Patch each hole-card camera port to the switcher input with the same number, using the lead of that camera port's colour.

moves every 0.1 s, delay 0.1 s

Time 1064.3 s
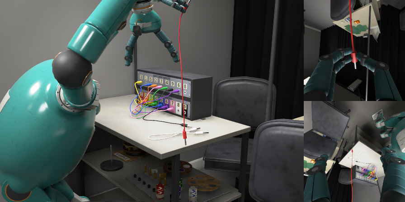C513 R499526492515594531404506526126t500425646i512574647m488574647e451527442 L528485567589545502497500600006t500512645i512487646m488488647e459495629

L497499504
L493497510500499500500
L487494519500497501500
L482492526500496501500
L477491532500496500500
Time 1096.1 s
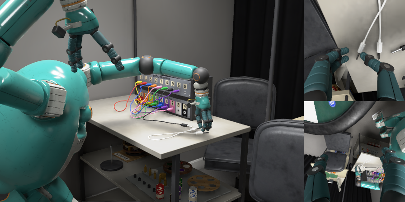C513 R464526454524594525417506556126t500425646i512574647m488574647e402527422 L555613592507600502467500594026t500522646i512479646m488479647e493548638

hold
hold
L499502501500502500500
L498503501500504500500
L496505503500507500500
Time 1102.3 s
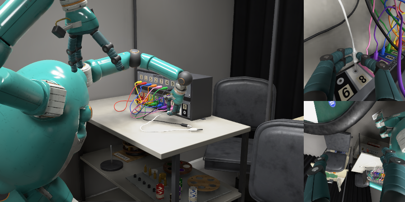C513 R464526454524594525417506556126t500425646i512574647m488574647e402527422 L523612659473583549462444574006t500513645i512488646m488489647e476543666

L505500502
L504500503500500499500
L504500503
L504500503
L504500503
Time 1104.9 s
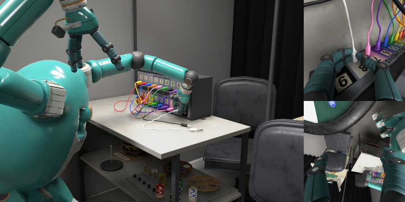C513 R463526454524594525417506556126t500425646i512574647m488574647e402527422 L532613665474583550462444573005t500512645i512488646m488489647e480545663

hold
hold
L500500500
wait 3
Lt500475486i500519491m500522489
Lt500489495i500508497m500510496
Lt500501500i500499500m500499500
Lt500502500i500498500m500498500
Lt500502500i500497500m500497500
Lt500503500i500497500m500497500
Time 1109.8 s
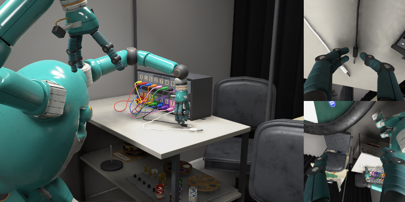C513 R464526454524594525417506556126t500425646i512574647m488574647e402527422 L537615626506600496562500578026t500522645i512479647m488479647e472541669

L501509501
L500507500
L500504500
L500502500
hold
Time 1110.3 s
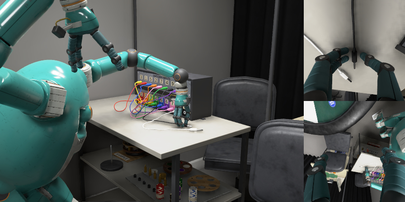C513 R464526454524594525417506556126t500425646i512574647m488574647e402527422 L537619627505600495567500574026t500522645i512479647m488479647e473543669

Lt500497500i500504500m500505500
Lt500496500
Lm500505500
Lt500496500i500504500m500506499
Lt500496501i500504501m500505500
Lt500496500i500504500m500505500
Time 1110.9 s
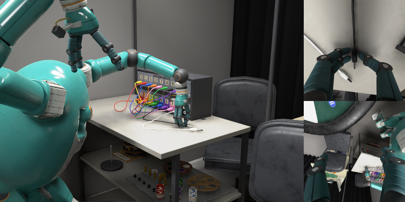C513 R463526454524594525417506556126t500425646i512574647m488574647e402527422 L537619627505600495567500575017t500518645i512483646m488485647e473543669

Lt500495500i500505500m500505500
Lt500499500i500505500m500501500
Li500505500
Lt500493497i500504498m500506497
Lt500480491i500512494m500516493
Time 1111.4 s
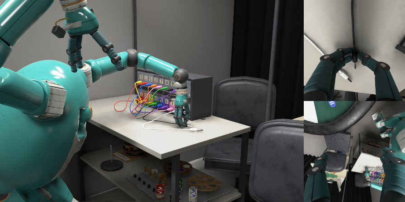C513 R463526454524594525417506556126t500425646i512574647m488574647e402527422 L537619627505600495567500575011t500516646i512487647m488488647e473543669

Lt500470483i500520489m500523488
Lt500476487i500517492m500520491
Lt500479489i500515493m500519492
Lt500480490
Li500516493
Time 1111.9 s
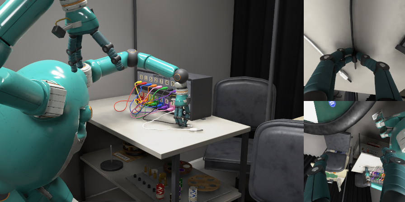C513 R463526454524594525417506556126t500425646i512574647m488574647e402527422 L537619627506600495567500575006t500512645i512489646m488489647e473543669

hold
L500500500
L499498501
L498494502
L496489503502495500500
L493485504503487500500
L490485506506476500500e496487500
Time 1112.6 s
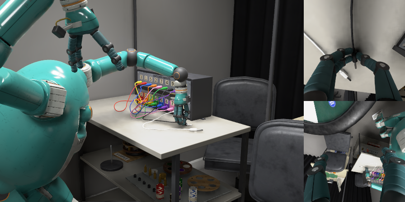C513 R464526454524594525417506556126t500425646i512574647m488574647e402527422 L536617628506600497564499577006t500512645i512489646m488489647e472542670

L487486510508468500500e496485499
L484491513509464500500t500478488i500517492m500520490
L482496515510463500500t500476487i500519491m500523489
L484500517510463500500t500473484i500521489m500525487
L487503519509463500500t500472483i500523488m500526486
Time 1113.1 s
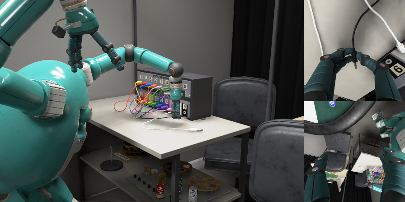C513 R463526454524594525417506556126t500425646i512574647m488574647e403527422 L528611634502599514512485598006t500512645i512489646m488489647e469536671

L494504520509464500500t500473484i500521490m500523488e505499495
L501503520509466500500t500479489i500516493m500519491e508499492
L506501517506478500500m500518491
L509501515502492500500
L509500512501498500500
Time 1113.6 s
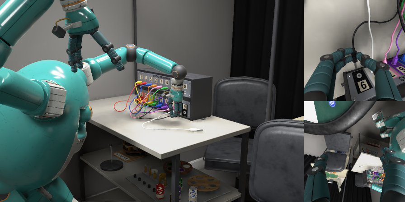C513 R464526454524594525417506556126t500425646i512574647m488574647e402527422 L526612645489596528455471584006t500512644i512489646m488489647e472536668

L508500509
L506500506
L504500504
L502500502
hold
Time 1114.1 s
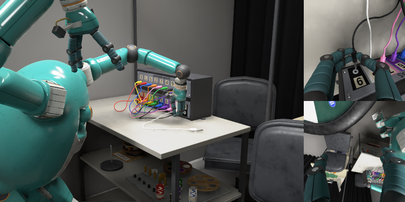C513 R464526454524594525417506556126t500425646i512574647m488574647e402527422 L530612650489595528454470583006t500512644i512488646m488489647e473537668

hold
hold
L502499501500501500500
L504499502
L504500503500501499500
L504501503
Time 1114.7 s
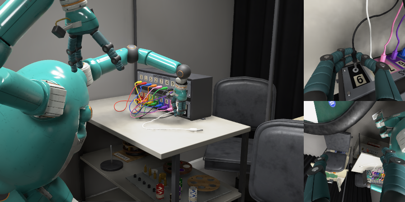C513 R464526454524594525417506556126t500425646i512574647m488574647e402527422 L531612650489595528455470584006t500512644i512488646m488489647e473537668

L504500503
L504500503
L504500503
L504500502
hold
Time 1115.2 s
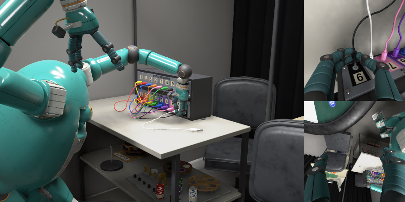C513 R464526454524594525417506556126t500425646i512574647m488574647e402527422 L533612652490595528455470584006t500512644i512488646m488489647e474538667

hold
hold
L504500503
L507500506
L508500507
L509499508t500478488i500517492m500520490
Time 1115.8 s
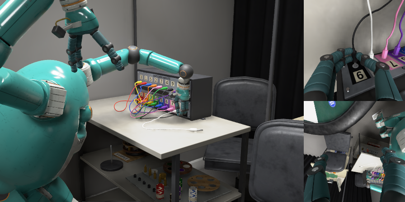C513 R463526454524594525417506556126t500425646i512574647m488574647e402527422 L535612653490595528455470584006t500512644i512488646m488489647e475539666

L509500508t500475486i500520491m500522489
L510500508t500473484i500522489m500524487
L511500509501500499500t500471483i500523489m500526487
L511500509
Lt500472483
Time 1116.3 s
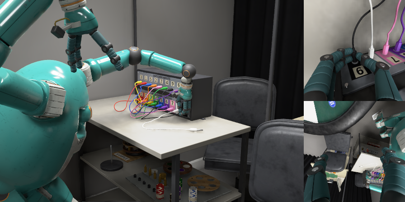C513 R463526453524594525417506556126t500425646i512574647m488574647e402527422 L538612656489595528455470584005t500512644i512488646m488489647e476540665

hold
hold
L502500502
L498500500
L498500499
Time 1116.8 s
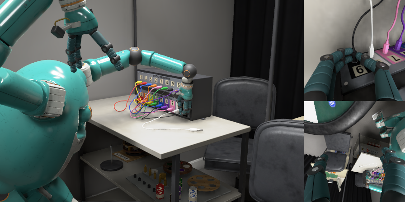C513 R463526454524594525417506556126t500425646i512574647m488574647e402527422 L539612656489595528455470584005t500511644i512489646m488489647e477540665

hold
Lt500476487i500519491m500522489
Lt500477487i500518491
Lt500476487i500519491
Lt500483491i500513494m500516492
Lt500496497i500502498m500503497
Lt500506501i500494501m500494500
Lt500507501i500494501m500493500
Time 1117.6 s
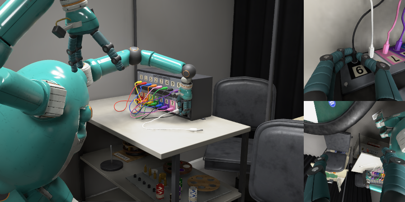C513 R464526454524594525417506556126t500425646i512574647m488574647e402527422 L538612656490595529455470584008t500513644i512487646m488488646e476540665

Lt500507501i500494500m500494500
Lt500504501i500497500m500497500
Lt500501500i500499500
Lt500503500i500497500m500497500
L500496500
L500492500t500502500
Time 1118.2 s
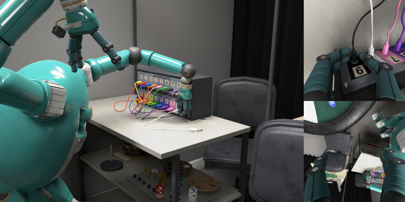C513 R464526454524594525417506556126t500425646i512574647m488574647e402527422 L538612656490595528455470584021t500520645i512482646m488482646e476540665

L501486497500501500500e499492498
L502482491499502500500e500490496
L504486479497507499500e502492495
L507493467495512498500
L510497457493518498500
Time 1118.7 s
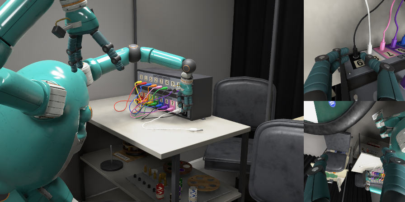C513 R463526454524594525417506556126t500425646i512574647m488574647e403527422 L539606651492596527459472587026t500522645i512479646m488479647e476536664

L510500452491522498500
L511500449489523498500
L511500450489523499500e511503487
L511503452490522500500e511503485
L510506457491520500500e514506483
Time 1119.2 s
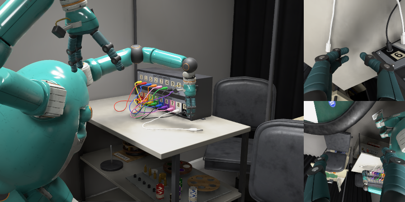C513 R463526454524594525417506556126t500425646i512574647m488574647e403527422 L545605625503599511496489599026t500522645i512479646m488479647e480537659

L507513470493515501500
L504518482496509501500
L502516493498504500500
L501510498
L500504500
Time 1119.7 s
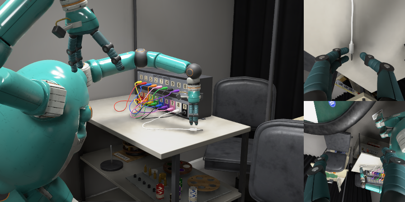C513 R464526454524594525417506556126t500425646i512574647m488574647e402527422 L548612610503600499520500598026t500522645i512479646m488479647e486542653

L500502500
hold
hold
L499502499
L497505498500501500500
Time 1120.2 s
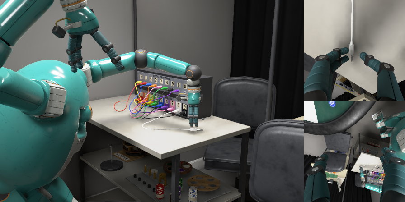C513 R464526454524594525417506556126t500425646i512574647m488574647e402527422 L548613610503600499520500598026t500522645i512479646m488479647e486542653

L495509497
L495510496500502500500
L496510497
L498510499
L500508500
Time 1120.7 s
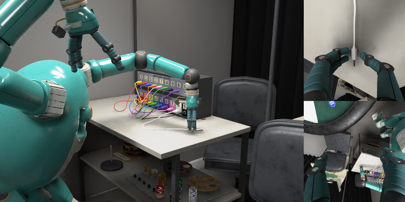C513 R464526454524594525417506556126t500425646i512574647m488574647e402527422 L546617608503600499522500598026t500522645i512479646m488479647e486544653

L500504500
L500501500
Lt500496500i500504500m500504500
Lt500495500m500505500
Lt500495500i500504500m500505500
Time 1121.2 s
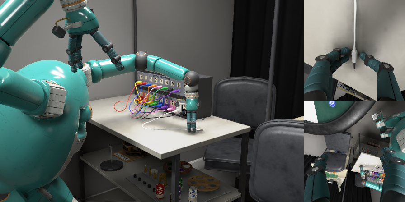C513 R464526454524594525417506556126t500425646i512574647m488574647e402527422 L546619608503600499522500598024t500521645i512480646m488480647e486545653

Lt500495500i500505500m500505500
Lt500495500m500505500
Lt500495500i500505500m500505500
Lt500501500i500505500m500502500
Lt500495498i500504499m500504498
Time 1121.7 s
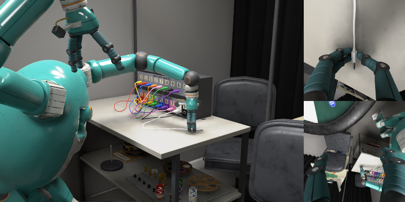C513 R464526454524594525417506556126t500425646i512574647m488574647e402527422 L546619608503600499522500598011t500514646i512486647m488486647e486545653

Lt500482491i500512494m500513494
Lt500472484i500519490m500521490
Lt500478489i500515493m500516493
Lm500516493
Li500516493
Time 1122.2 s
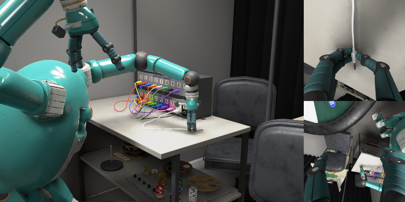C513 R464526454524594525417506556126t500425646i512574647m488574647e402527422 L546619608503600499522500598007t500512644i512487646m488488646e486545653

Lm500517493
hold
L500499500
L499496501
L498490503
L495482506500497500500e494489507
L493475509500493500500e490484509
L489469513500486500500e487483513
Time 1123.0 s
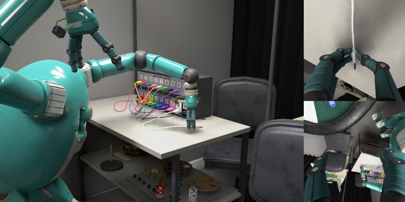C513 R464526454524594525417506556126t500425646i512574647m488574647e402526422 L545616609503600499521500598007t500512644i512487646m488488646e484543655

L484467515500480500500e484483516
L481465518500477500500e480480518
L476467520500477500500
L473470523500477500500
L473473526500476501500
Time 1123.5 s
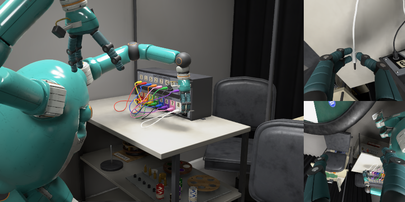C513 R464526454524594525417506556126t500425646i512574647m488574647e402526422 L536597619504600501484500599007t500512644i512487646m488488646e474533664

L476477529500476501500t500477488i500518492m500519491
L480481531500478500500
L488486533500486500500t500480490i500516493m500517493
L496491533500494501500
L504496531500498501500
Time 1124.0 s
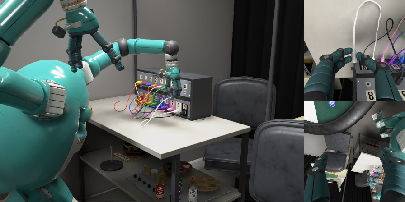C513 R463526454524594525417506556126t500425646i512574647m488574647e402527422 L524585635504600502448500585007t500512644i512487646m488488646e460530676

L510499527
L512501523e500499499
L511501518
L508500512
L505500507
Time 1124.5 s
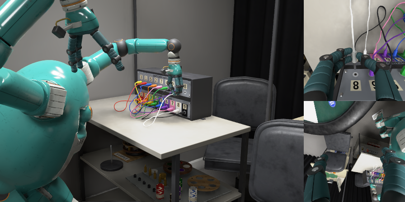C513 R464526454524594525417506556126t500425646i512574647m488574647e403527422 L529585649503600502446500584007t500512644i512487646m488488646e458530677

L502501504
hold
L500500500
hold
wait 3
L501500499
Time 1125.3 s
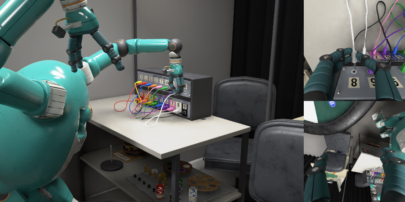C513 R464526454524594525417506556126t500425646i512574647m488574647e403527422 L530585651503600502446500584007t500512644i512487646m488488646e458530677

hold
hold
hold
L501500501
L502500502500501500500
L503500502501502499500
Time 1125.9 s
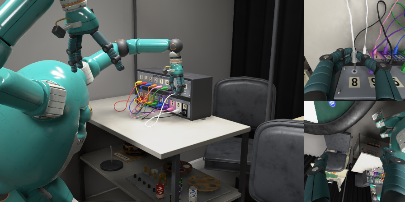C513 R464526454524594525417506556126t500425646i512574647m488574647e403527422 L530585651503600502446500584007t500512644i512487646m488488646e459530677

L504500502501503499500
L505500503
L505500503
L504500503
L503500503
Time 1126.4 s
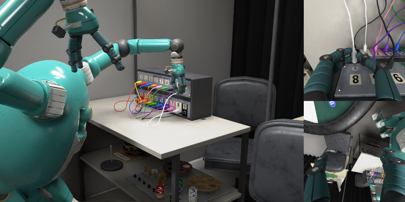C513 R464526454524594525417506556126t500425646i512574647m488574647e403527422 L533585652504600503449500586007t500512644i512487646m488488646e460531676

L503500502
hold
hold
hold
L503500503
L507500506
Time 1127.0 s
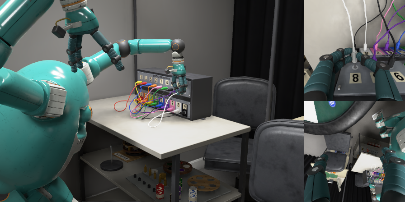C513 R464526454524594525417506556126t500425646i512574647m488574647e403527422 L534585653504600503449500586007t500512644i512487646m488488646e461531675

L509500507
L510500507t500479490i500518492m500518491
L509500507t500476487i500520490m500521489
L510500508t500473485i500522489m500523488
L511500509t500472484i500523488m500523488
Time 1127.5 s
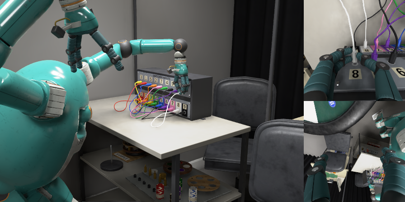C513 R463526453524594525417506556126t500425646i512574647m488574647e403527422 L537585655503600502449500586007t500512645i512487646m488488646e463531674

L510500509
L508500507
Lt500471483i500523489
hold
hold
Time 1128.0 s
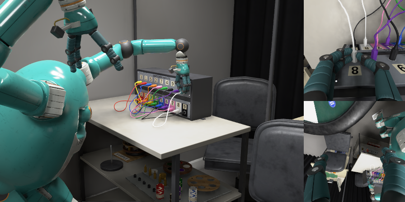C513 R463526453524594525417506556126t500425646i512574647m488574647e403527422 L539585657503600502449499586007t500512644i512487646m488488646e465532673

L502500502
L498500499
L498501499
hold
L499500499
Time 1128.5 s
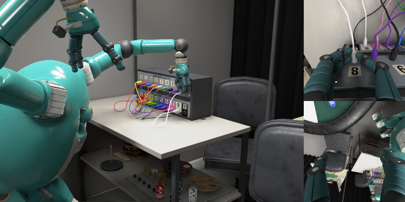C513 R464526454524594525417506556126t500425646i512574647m488574647e403527422 L538585657504600503449500586006t500512644i512488646m488488646e463532674

hold
Lt500478488i500517492m500518492
Lt500492497i500506498m500506498
Lt500501500i500499500m500499500
Lt500502500i500498500m500498500
Lt500503500i500497500m500497500
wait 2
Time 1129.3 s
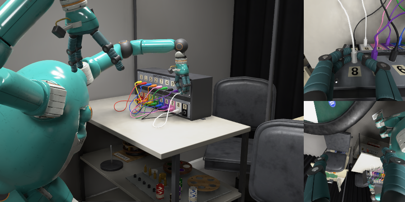C513 R464526454524594525417506556126t500425646i512574647m488574647e403527422 L538585656504600503449500586012t500515645i512485646m488485647e463532674

Lt500502500i500499500m500498500
Lt500504500i500497500m500496500
L500498500t500505500i500495500m500495500
L500496500t500505500i500496500
L499490499
L496485497
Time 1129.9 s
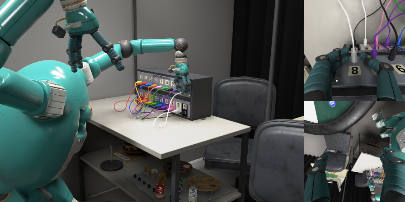C513 R464526454524594525417506556126t500425646i512574647m488574647e403527422 L538584656504600503449500586025t500521645i512480646m488480647e463531674

L490482492
L482480487
L475479481e486490506
L469479476t500505500i500495500m500495500e483490507
L466479474t500510500i500489500m500489500e483492507
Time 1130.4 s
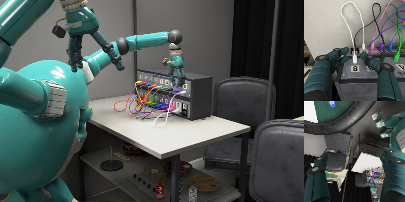C513 R464526454524594525417506556126t500425646i512574647m488574647e403527422 L529573649504600503449499586026t500523645i512479646m488479647e459528675

L466480474
L466480474
L467482475499500500500
L471487477
L476492482
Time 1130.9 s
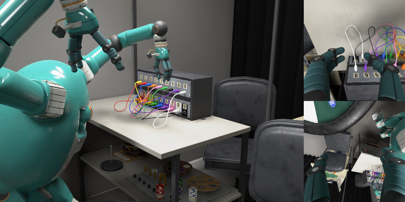C513 R464526454524594525417506556126t500425646i512574647m488574647e403527422 L510563636505600503449500586046t500532645i512468647m488468647e451525679

L485496489
L493499494
hold
hold
hold
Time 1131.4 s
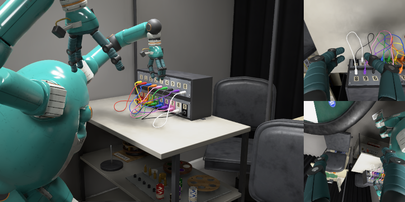C513 R464526454524594525417506556126t500425646i512574647m488574647e403527422 L504561631505600503449500586047t500532645i512468647m488468647e449524679

hold
L500500500
hold
hold
hold
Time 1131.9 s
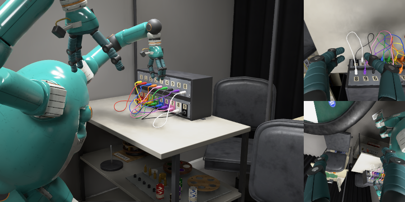C513 R464526454524594525417506556126t500425646i512574647m488574647e403527422 L504561631505600503449500586047t500532645i512468647m488468647e449524679

hold
hold
hold
hold
hold
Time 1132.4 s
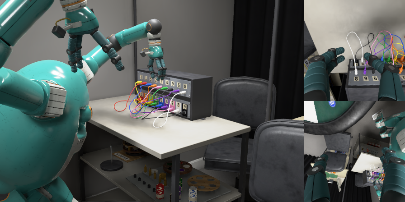C513 R464526454524594525417506556126t500425646i512574647m488574647e403527422 L504561631505600503449500586047t500532645i512468647m488468647e449524679

done
